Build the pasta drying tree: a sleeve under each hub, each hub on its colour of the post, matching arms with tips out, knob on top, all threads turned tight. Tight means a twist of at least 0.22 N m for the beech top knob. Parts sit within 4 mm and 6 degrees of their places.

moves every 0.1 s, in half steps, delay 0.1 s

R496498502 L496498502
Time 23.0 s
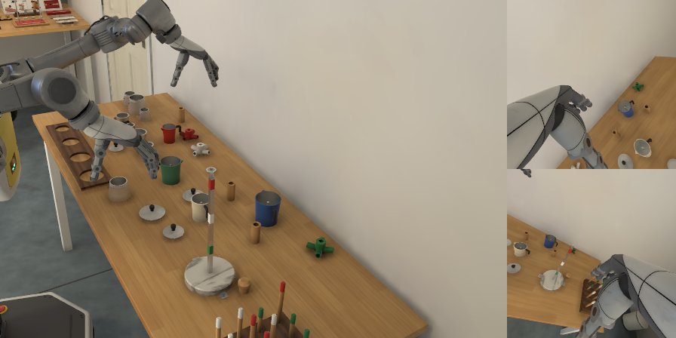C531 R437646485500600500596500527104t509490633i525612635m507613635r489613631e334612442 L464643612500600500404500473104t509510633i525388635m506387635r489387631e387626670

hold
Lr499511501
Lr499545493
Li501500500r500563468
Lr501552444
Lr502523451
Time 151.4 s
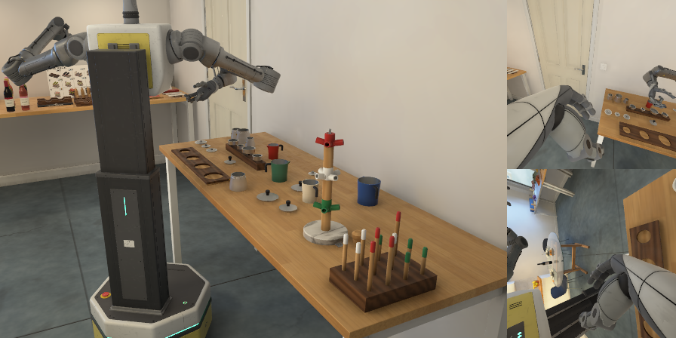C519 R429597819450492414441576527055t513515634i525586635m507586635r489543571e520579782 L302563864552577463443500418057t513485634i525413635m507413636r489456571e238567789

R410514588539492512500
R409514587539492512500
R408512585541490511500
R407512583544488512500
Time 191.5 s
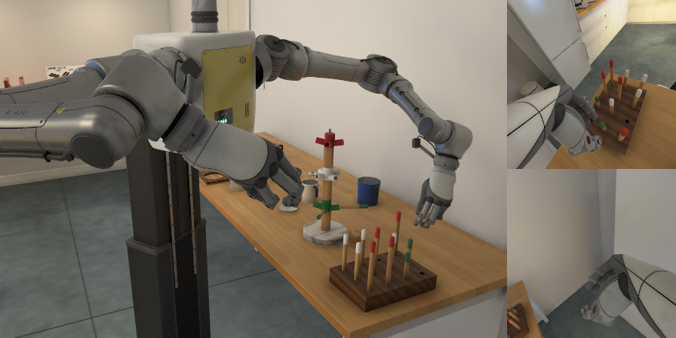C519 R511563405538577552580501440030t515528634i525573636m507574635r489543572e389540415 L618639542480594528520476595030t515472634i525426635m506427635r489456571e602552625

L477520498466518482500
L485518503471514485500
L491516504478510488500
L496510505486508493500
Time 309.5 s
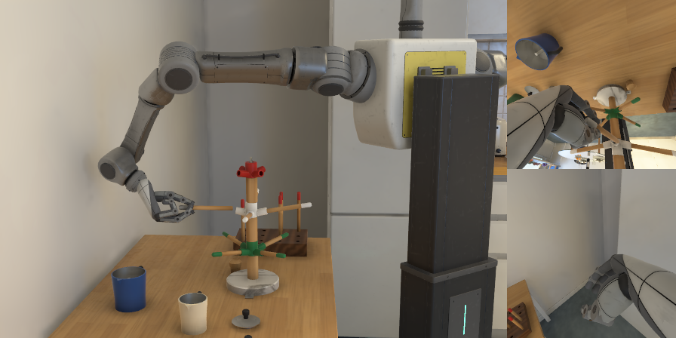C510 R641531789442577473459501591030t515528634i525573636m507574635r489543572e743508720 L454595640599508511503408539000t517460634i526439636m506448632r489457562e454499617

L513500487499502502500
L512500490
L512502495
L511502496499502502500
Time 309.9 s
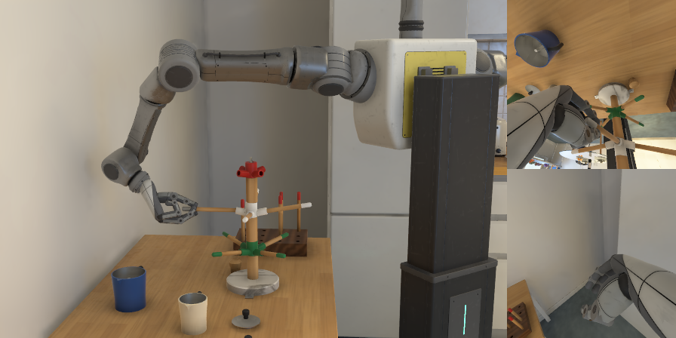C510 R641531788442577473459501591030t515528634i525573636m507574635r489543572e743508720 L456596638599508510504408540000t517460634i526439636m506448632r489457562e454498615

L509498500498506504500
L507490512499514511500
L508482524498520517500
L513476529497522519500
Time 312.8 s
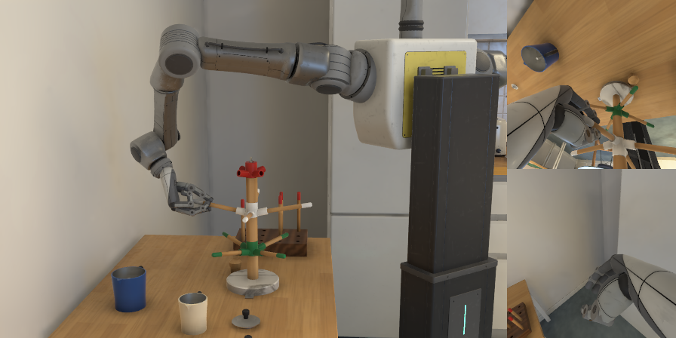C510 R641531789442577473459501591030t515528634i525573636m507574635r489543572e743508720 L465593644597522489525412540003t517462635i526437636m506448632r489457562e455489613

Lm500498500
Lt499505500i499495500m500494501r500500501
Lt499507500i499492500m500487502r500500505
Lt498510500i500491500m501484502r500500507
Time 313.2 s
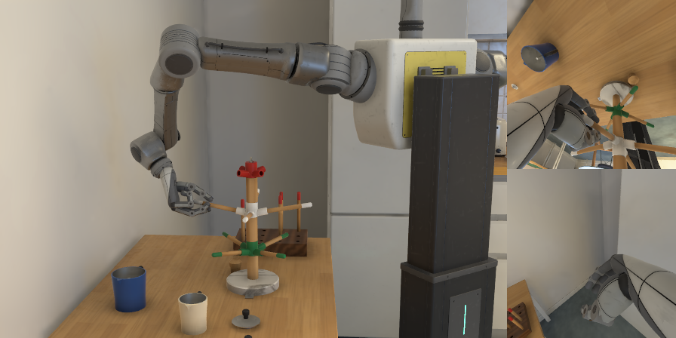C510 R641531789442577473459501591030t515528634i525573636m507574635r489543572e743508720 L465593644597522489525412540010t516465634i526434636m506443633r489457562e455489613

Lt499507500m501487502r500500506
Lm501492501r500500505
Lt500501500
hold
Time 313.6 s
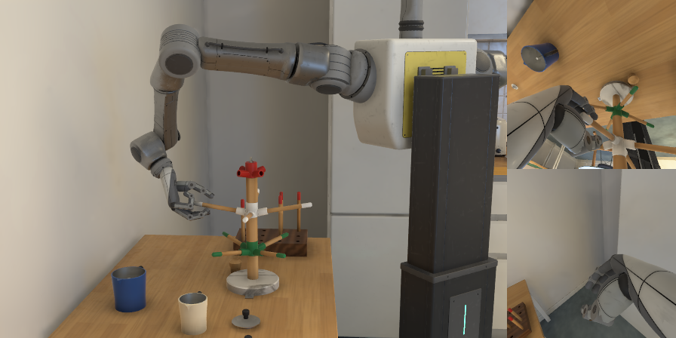C510 R641531789442577473459501591030t515528634i525573636m507574635r489543572e743508720 L465593644597522489525412540030t515473634i526427636m507427635r489457570e455489613

hold
L487496500
L463492502
L440488504
L423486507503502504500
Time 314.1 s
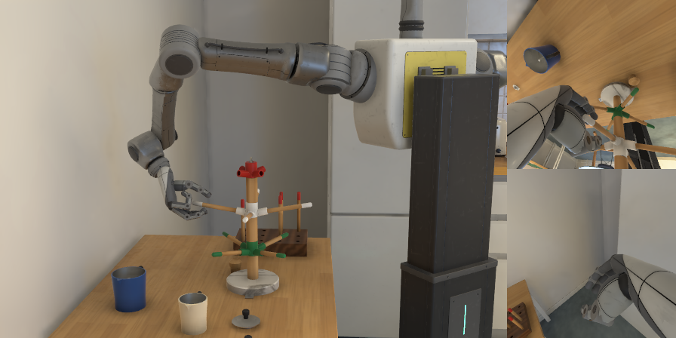C510 R641531788442577473459501591030t515528634i525573636m507574635r489543572e743508720 L462593644597523489525412540030t515473634i526427636m507426635r489457571e455489614

L433484509505506513500
L463484513508512524500
L490484520514516531500
L505486527515520534500
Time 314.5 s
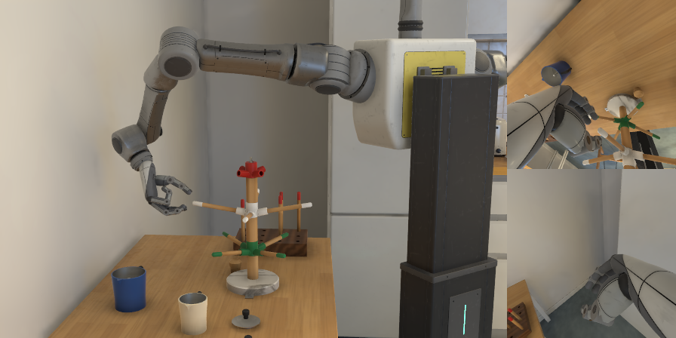C510 R641531789442577473459501591030t515528634i525573636m507574635r489543572e743508720 L449590646594531486534413536030t515473634i526427636m507426635r489457571e455489616

L513488537515520534500
L518492549515518532500
L524496561515518532500
L533498570515520532500
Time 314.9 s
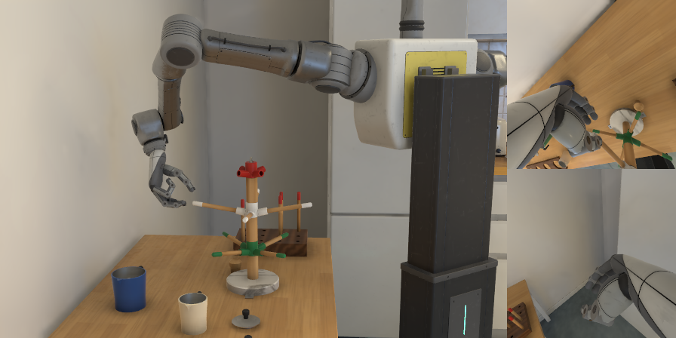C510 R641531788442577473459501591030t515528634i525573636m507574635r489543572e743508720 L450589653581554478558421521030t515473634i526427636m507426635r489457571e457483610

L543500575516520530500e499488515
L553502582518518531500
L560504586518518531500
L566508588518518531500
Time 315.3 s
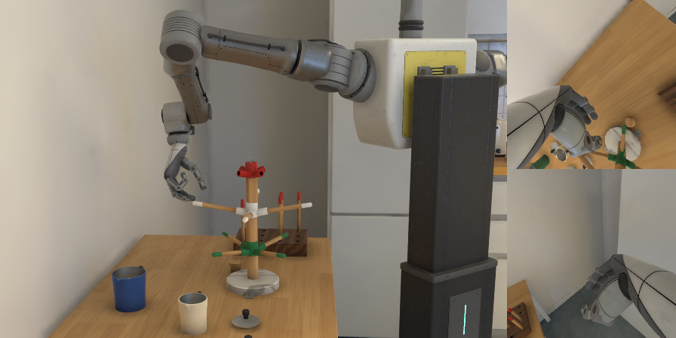C510 R641531789442577473459501591030t515528634i525573636m507574635r489543572e743507720 L457590669563573474576435504030t515473634i526427636m507426635r489457571e457481612

L569512592519518529500
L573516592519516529500e490524580
L572516589521514530500
L572516585521514530500
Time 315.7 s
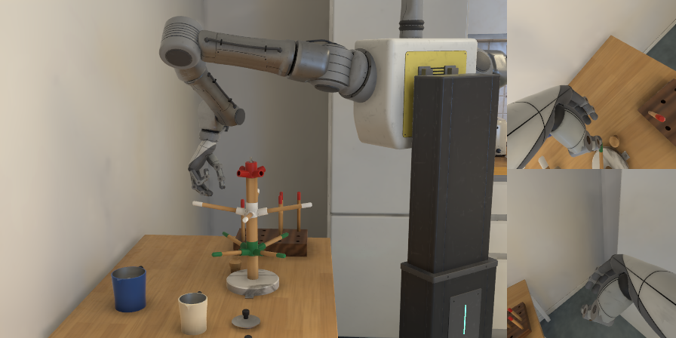C510 R641531789442577473459501591030t515528634i525573636m507574635r489543572e743507720 L470593688542588477588454486030t515473634i526427636m507426635r489457571e455484624

L569518577521514530500
L565518568523512531500e506554592
L553514551523510531500e509550580
L539510535522508528500e509544563
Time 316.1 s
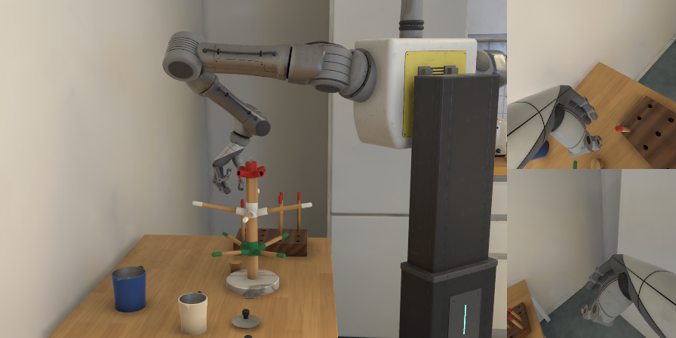C510 R641531789442577473459501591030t515528634i525573636m507574635r489543572e743508720 L483597706519597487593478472030t515473634i526427636m507426635r489457571e455493643

L524506519518506522500
L513502506513504515500
L503500499507502508500
L500500496
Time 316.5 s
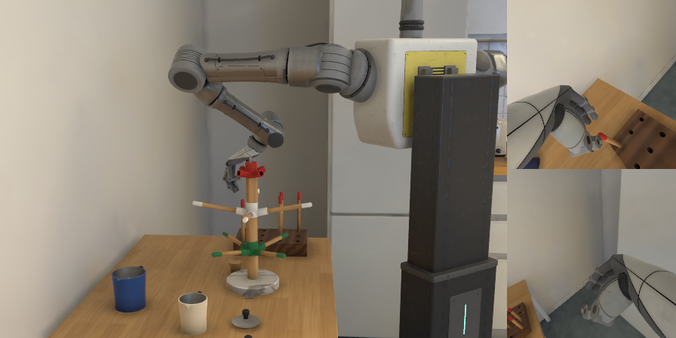C510 R641531789442577473459501591030t515528634i525573636m507574635r489543572e743508720 L488598712502600499594498466030t515473634i526427636m507426635r489457571e456501652

hold
L499500497
hold
hold
hold
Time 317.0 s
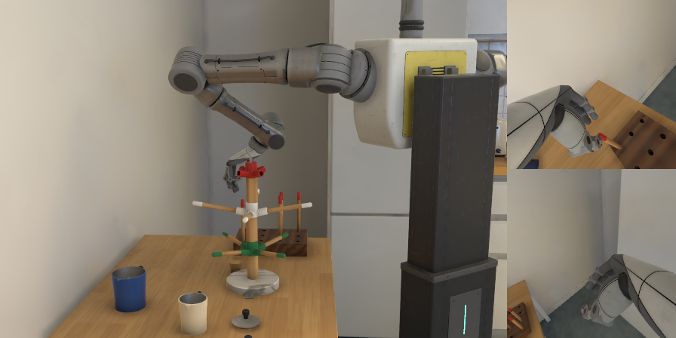C510 R641531789442577473459501591030t515528634i525573636m507574635r489543572e743508720 L488598712501600500594499466030t515473634i526427636m507426635r489457571e456502652

hold
hold
L496500496
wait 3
L500518491501502503500
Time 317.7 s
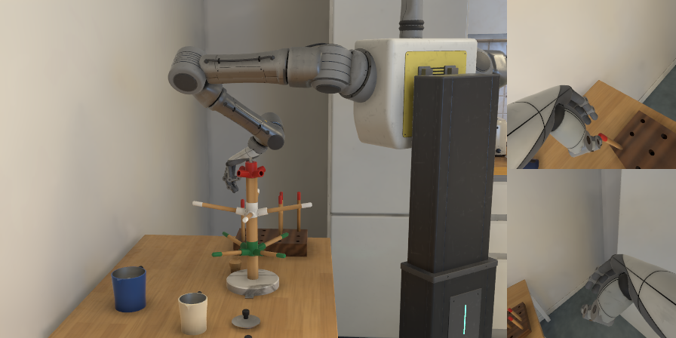C510 R641531789442577473459501591030t515528634i525573636m507574635r489543572e743508720 L488598712501600500594499466030t515473634i526427636m507426635r489457571e456502652

L502536487
L502546487
L500546491e505532512
L498548495
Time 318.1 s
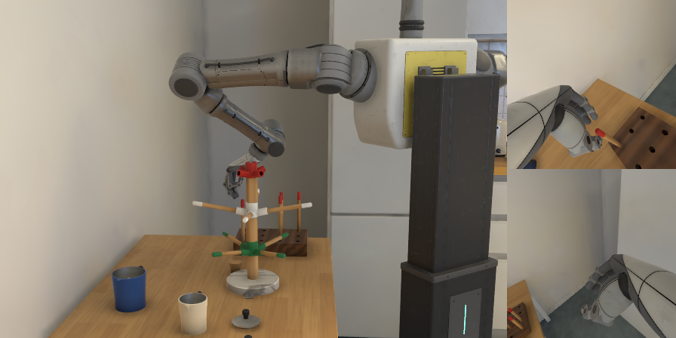C510 R641531789442577473459501591030t515528634i525573636m507574635r489543572e743508720 L488604710500600500594500465030t515473634i526427636m507426635r489457571e456506652

L499546497e505544503
L499542497e505552494
L499536497e504542493
L500520496
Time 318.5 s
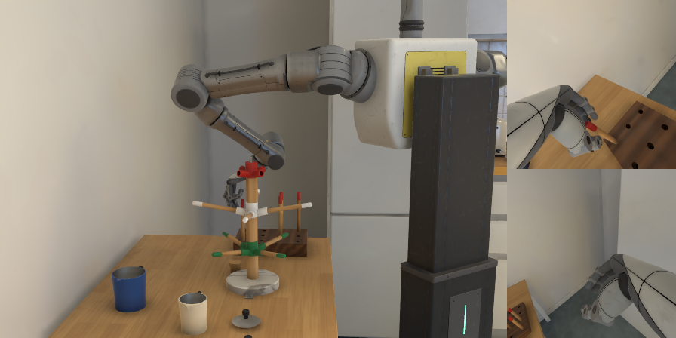C510 R641531789442577473459501591030t515528634i525573636m507574635r489543572e743508720 L488614710500600500594500465030t515473634i526427636m507426635r489457571e457515653

L499506497
hold
hold
hold
hold
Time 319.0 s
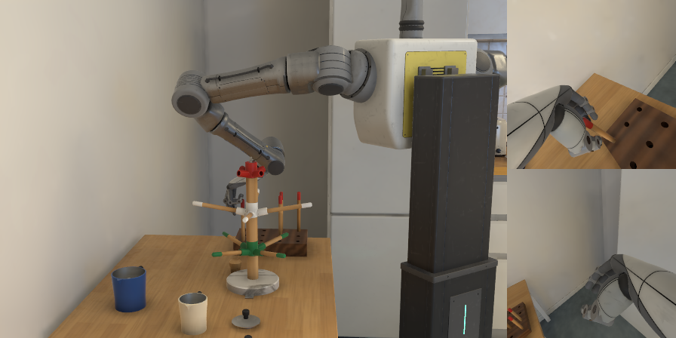C510 R641531789442577473459501591030t515528634i525573636m507574635r489543572e743508720 L488617710500600500594500465030t515473634i526427636m507426635r489457571e457518652

L501498498
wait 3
Lt501496500i500505499m500503500
Lt501495500i500506499m500504500
Lt501495500i500505500m500504500
Lt501496500i500504500m500504500
Lt501497500i500504500m500504500
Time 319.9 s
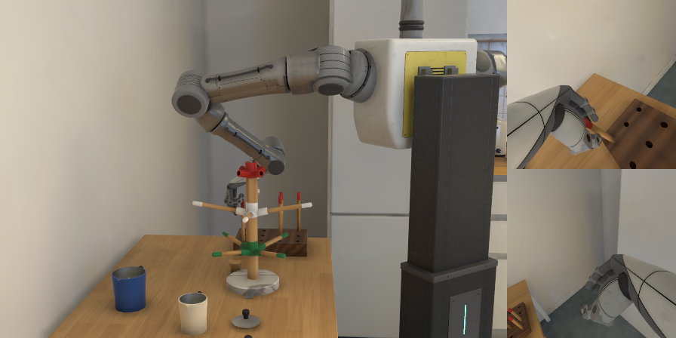C510 R641531789442577473459501591030t515528634i525573636m507574635r489543572e743508720 L488617710500600500594500465021t515468634i526432635m507430635r489457571e457518652

Lt501497500i500505500m500504500
Lt501496500i500504500m500504500
Li500504500m500504500
Lt501496500i500505500m500504500
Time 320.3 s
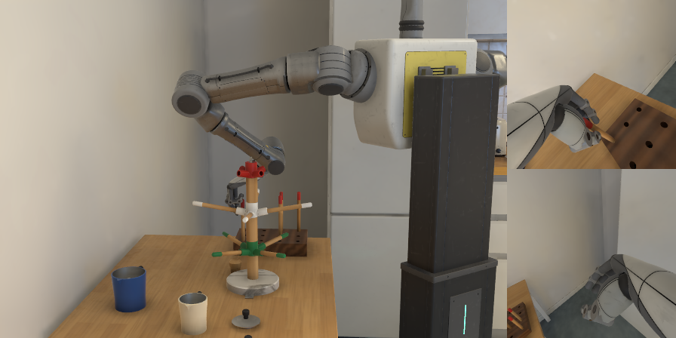C510 R641531789442577473459501591030t515528634i525573636m507574635r489543572e743508720 L488617710500600500594500465012t516464634i526437635m507435635r489457571e457518652

Lt501496500m500504500
Li500505500m500504500
Lt500501500i499501500m499500500
Lt500495498i499503499m500502499r500499500
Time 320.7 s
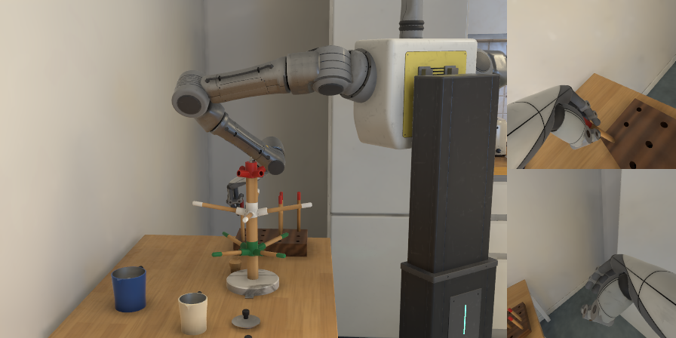C510 R641531789442577473459501591030t515528634i525573636m507574635r489543572e743508720 L488617710500600500594500465005t517461634i526441636m507439635r489457571e457518652

Lt501489496i498504498m500504498r500499497
Lt501485495i498506497m500506497r500500497
Lt501487496r500500497
L499486497t501487496i499507497r500500497
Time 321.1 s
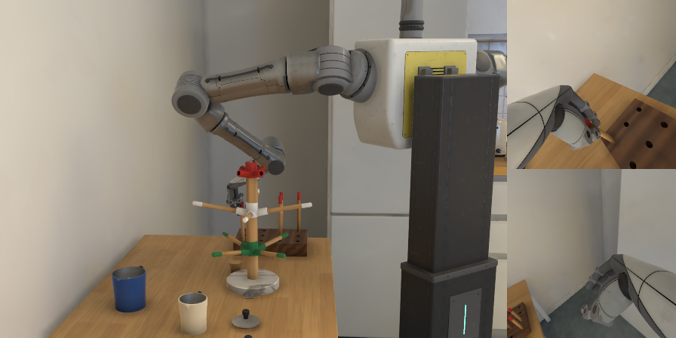C510 R641531789442577473459501591030t515528634i525573636m507574635r489543572e743508720 L488617710500600500594500465003t517460634i525442635m507440635r489456569e457518652

L499462497t501488496r500500497
L499432497t500488496r500499497e493454492
L501406498t500488496i498506498r500499497e491438487
L501390498t500488496m499506497r500499497e491426482
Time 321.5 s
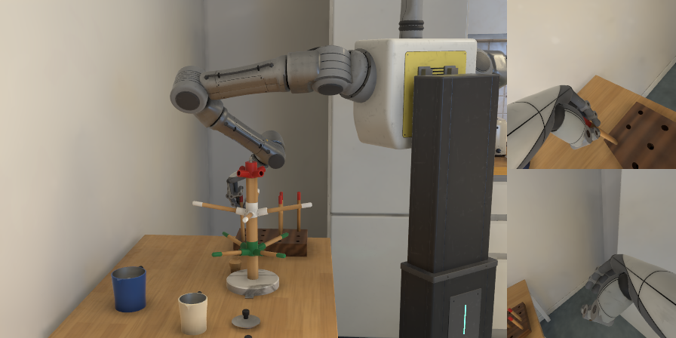C510 R641531789442577473459501591030t515528634i525573636m507574635r489543572e743508720 L488610710500600500594500465002t517459634i526443635m507440635r489456565e456513651

Re500496504 L500384496t500488496r500499497e493422479
L497402496494500495500t500488496e497424479
L492436498484500483500t500488496r500499498e498430477
L482468496475500474500t500489496r500499499
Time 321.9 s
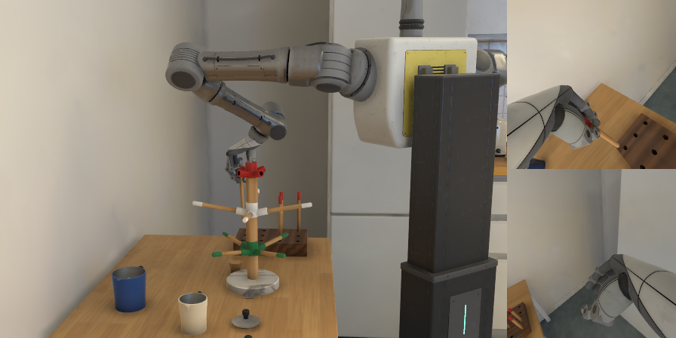C510 R641531789442577473459501591030t515528634i525573636m507574635r489543572e743508720 L488588710501600499594499465002t517459634i526442635m506440635r489455561e455497646

L470480492469502467500t500489496
L463488484467502464500t500489496
L455486478469502463500t499489496
L449484473469502463500t499489496
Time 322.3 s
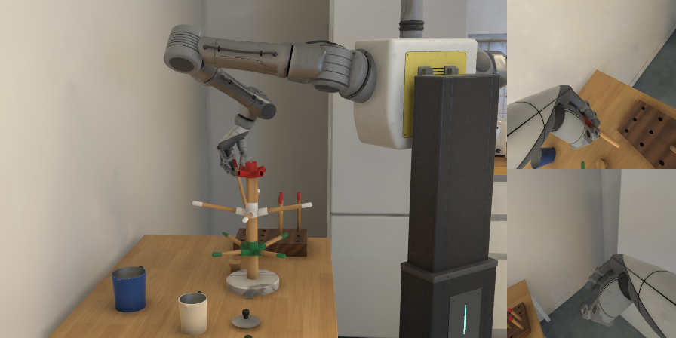C510 R641531789442577473459501591030t515528634i525573636m507574635r489543572e743508720 L484583708522595479590472467002t517459633i526442635m506440635r489454560e455487640

L444482468469504463500t499489496
L442480465470504461500t499489496
L441476462470504461500t499489497
L443476458470506461500t499489497e502494510
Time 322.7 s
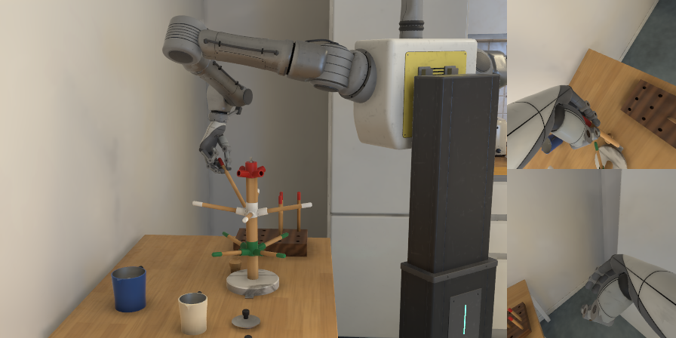C510 R641531789442577473459501591030t515528634i525573636m507574635r489543572e743508720 L474579701546579460578442475002t517459633i526442635m506440634r489454560e456482635

L447474454470506461500t499489496
L452472452472506462500t499488496i498507498
L459472448470506461500t498488496
L469474449470506461500t498488496
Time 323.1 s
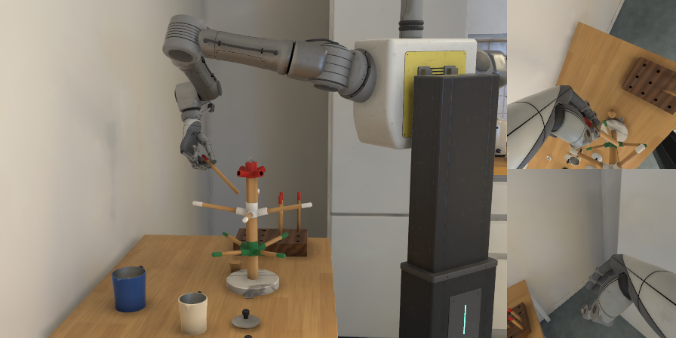C510 R641531789442577473459501591030t515528634i525573636m507574635r489543572e743508720 L463573692564554445557419486002t517459634i526442635m506440635r489454560e456482637

L480478450470504461500t498488496
L494486453472504462500t498488496
L504494455475502465500t498488496
L511502463480502472500t498488496
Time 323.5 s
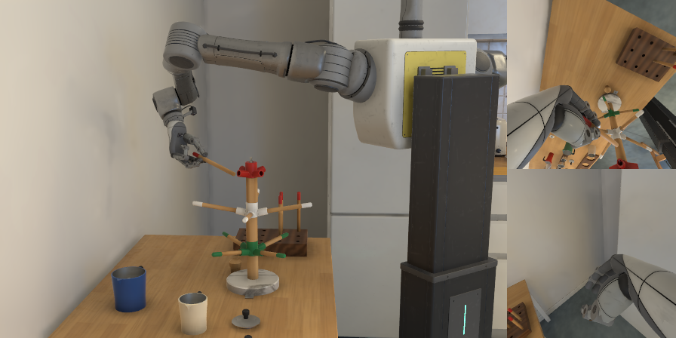C510 R641531789442577473459501591030t515528634i525573636m507574635r489543572e743508720 L459567682574523436532405502002t517459634i525442636m506440635r489454560e455486641

L511506472486502480500t497488496
L511508483491502487500t497488496
L504504493496500496500t497488496
L502500496t497488496
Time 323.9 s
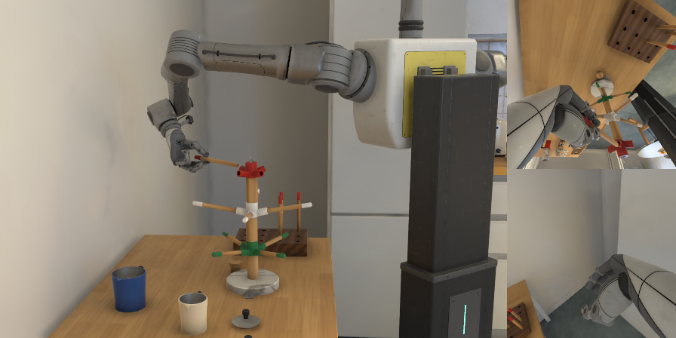C510 R641531789442577473459501591030t515528634i525573636m507574635r489543572e743508720 L462567676575505434516402512002t517459634i525442636m506440635r489454560e455491643

Lt497488496
Lt497488496
Lt497488496
Lr500502501
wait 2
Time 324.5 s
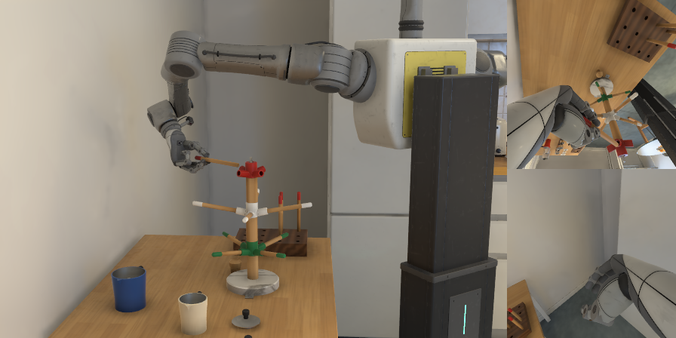C510 R641531789442577473459501591030t515528634i525573636m507574635r489543572e743508720 L462567676575504434516402512002t517459634i525442636m506440635r489455561e455491644

Lr500502501
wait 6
L507506490500498500500
L512512481502496501500
L511510478e499496488
L507504486e501494498
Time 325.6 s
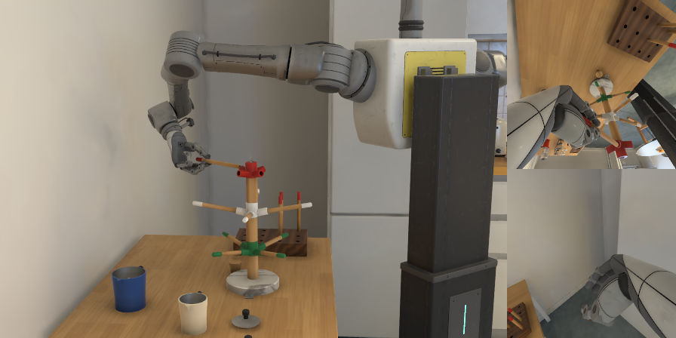C510 R641531789442577473459501591030t515528634i525573636m507574635r489543572e743508720 L463569675576504435516402512002t517459634i525442636m506440635r489457562e455491642

L506500492502500501500
L507498495503504504500
L515486501509512509500
L525472508514518516500
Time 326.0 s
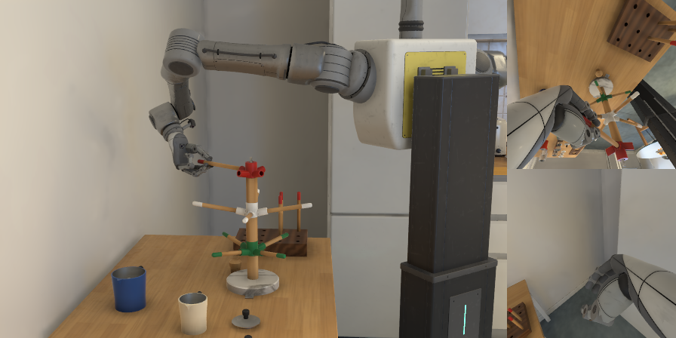C510 R641531789442577473459501591030t515528634i525573636m507574635r489543572e743508720 L464569673576506435517402511002t517459634i525442636m506440635r489457562e455490640

L529466510514518516500
L526472506513516515500
L517484502
hold
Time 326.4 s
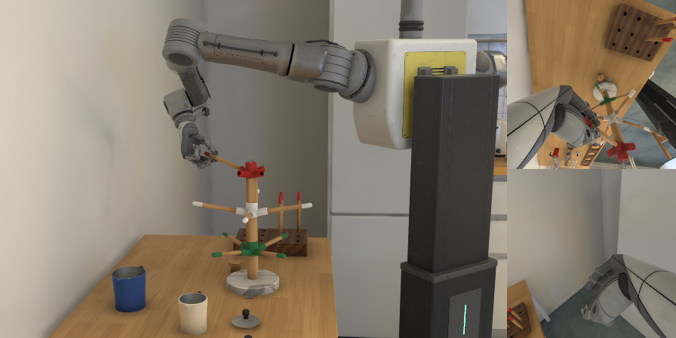C510 R641531788442577473459501591030t515528634i525573636m507574635r489543572e743508720 L469564675566520427528404499002t517459634i525442636m506440635r489457562e455483636

hold
hold
L508498488502502501500
L518498478
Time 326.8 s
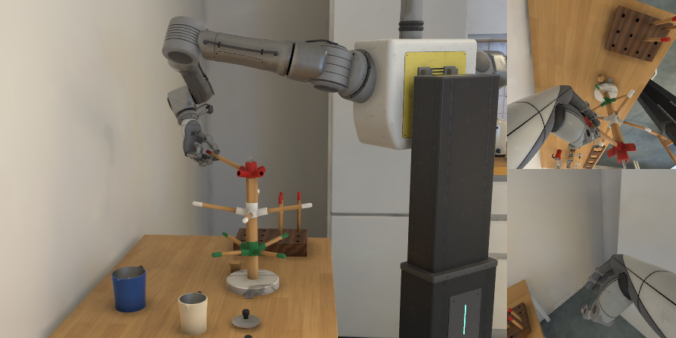C510 R641531789442577473459501591030t515528634i525573636m507574635r489543572e743508720 L469564675565521427530404498002t517459634i525442636m506440635r489457562e455482635

L519500476
L514502480502500501500
L507502490
hold
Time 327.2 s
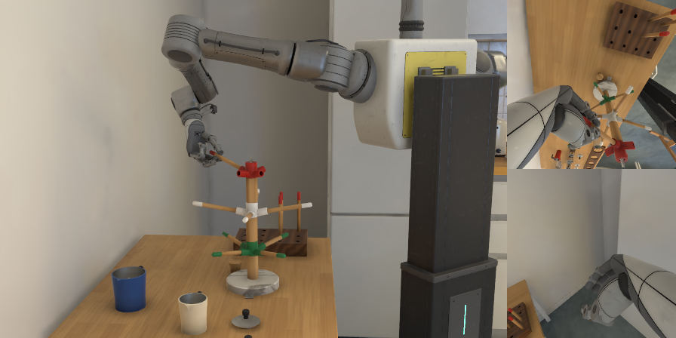C510 R641531788442577473459501591030t515528634i525573636m507574635r489543572e743508720 L472564672564523427530405497001t517459634i525443636m506440634r489457562e455481632

hold
L504498491
Lt502492497i499505498m500504498r500501501
Lt501497499i500502499m500501499r500501500
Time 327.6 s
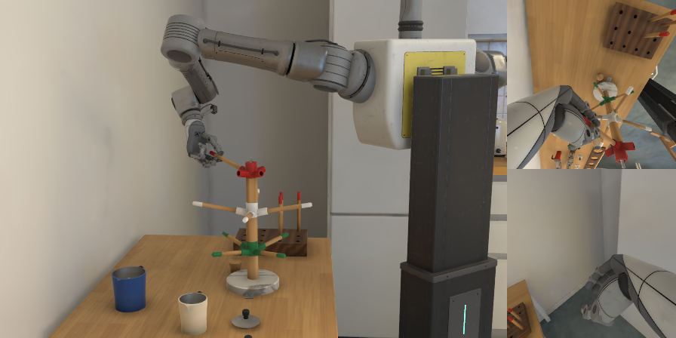C510 R641531789442577473459501591030t515528634i525573636m507574635r489543572e743508720 L473564672564523427530405496001t517459634i525443636m506440634r489457562e455481631

Lt500501500i500499500m500499500r500499500
Lr500499499
Lt500501500i499499500m500499500
Li500499500m500499500
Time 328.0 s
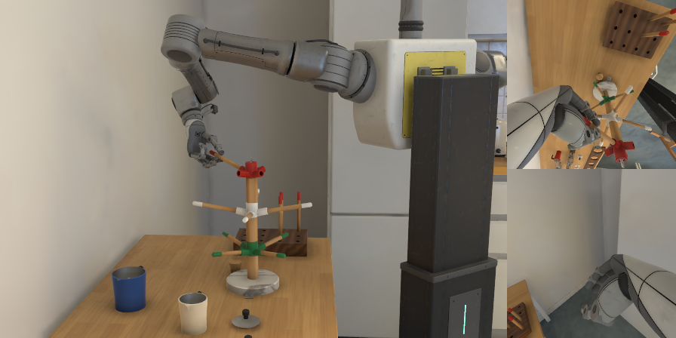C510 R641531789442577473459501591030t515528634i525573636m507574635r489543572e743508720 L473564671564523427530405497004t517461634i526442636m506439634r489457562e455481631

Lt500502500i500497500m500497500
Lt499507500i500490500m500492501r500500503
Lt498510500i500485500m501488501r500500506
Lt499509500m501489501
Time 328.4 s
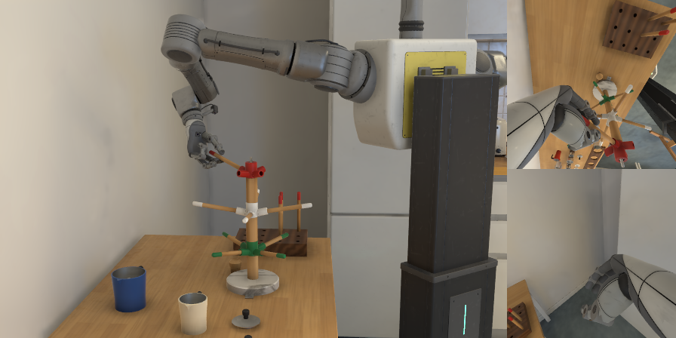C510 R641531789442577473459501591030t515528634i525573636m507574635r489543572e743508720 L473564671564523427530405497011t516463634i525438636m506435634r489457562e455481631

Li500494500m501495500r500500506
Lr500499504
L497498501m500501500
L486496515
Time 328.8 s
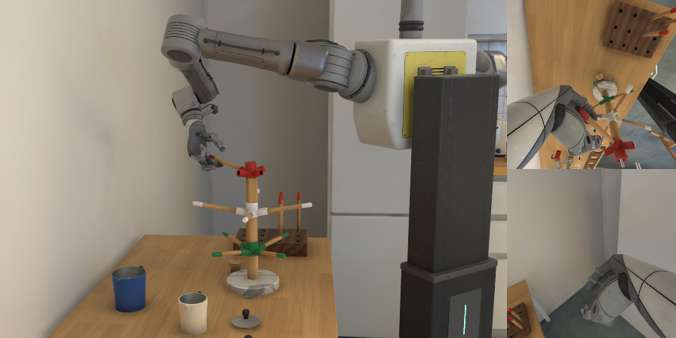C510 R641531789442577473459501591030t515528634i525573636m507574635r489543572e743508720 L473564671564523427530405497030t515472634i525426636m507425635r489457570e455481631

L472492535
L455488556
L448484566501500503500e506506570
L470490552508502511500e506492541
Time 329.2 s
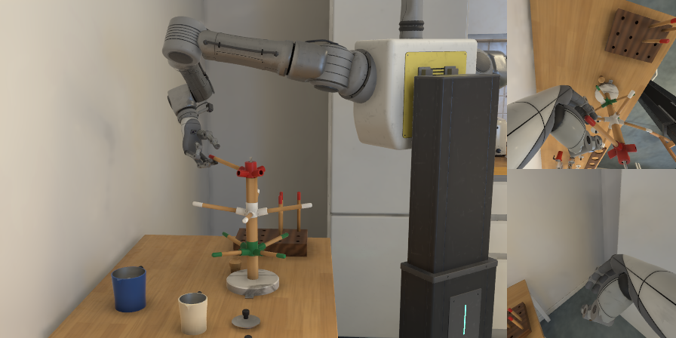C510 R641531788442577473459501591030t515528634i525573636m507574635r489543572e743508720 L467563678564523427530405497030t515472634i525426636m507426635r489456571e455483637

L503498530516506521500e504484502
L539508515523506527500e501482476
L564516516526506528500e501484480
L580528524527504527500e502488492
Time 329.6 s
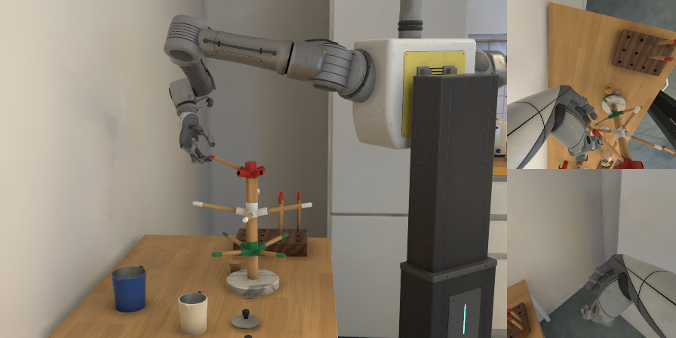C510 R641532789442577473459501591030t515528634i525573636m507574635r489543572e743508720 L466563687558537428541410487030t515472634i525426636m507426635r489456571e456480640

L586538533527502527500
L590542540528502525500
L591544542528502525500
L591546542529500523500
